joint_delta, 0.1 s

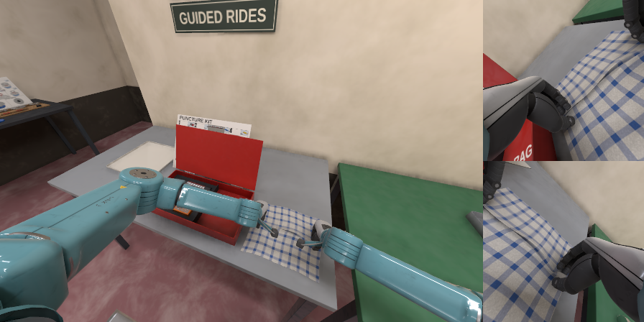R joints 58 33 -84 102 -162 73 -99, 495 -125 15, 1 0 -100, 100 -5 1, 16, tips 15 29 124, 21 62 125, 4 58 125. L joints 71 27 -100 96 25 -65 87, 508 81 15, 1 0 -100, -100 6 -1, 13, tips 15 -30 124, 21 -57 126, 4 -58 125. Torso joints 329. Base. Head 19 37. Camera 141 29 598, 75 26 -61, 33 -94 0

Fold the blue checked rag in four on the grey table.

R500499502492512497497492t501503500i500496500m500495500 L501497501491515504490491t500495500i500506500m500505500 B500500500 E500500
